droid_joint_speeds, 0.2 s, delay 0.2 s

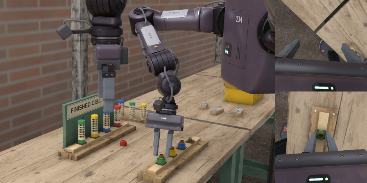R joints 88 32 -116 125 -51 -24 111, 333 -27 64, 14 26 -96, 89 -45 0, 26. L joints 135 36 -134 86 -79 36 130, 539 280 322, 0 0 -100, 0 -100 0, 110. Torso joints 778. Base. Camera 626 1135 549, -17 -96 -24, -98 17 2

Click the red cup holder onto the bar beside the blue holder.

[0.23, 0.01, 0.05, 0.12, -0.12, 0.18, 0.19, 0.62, 0.01, -0.01, 0.00, -0.01, -0.02, 0.02, -0.01, 0.00, -0.009, 0.000, 0.000, 0.00]
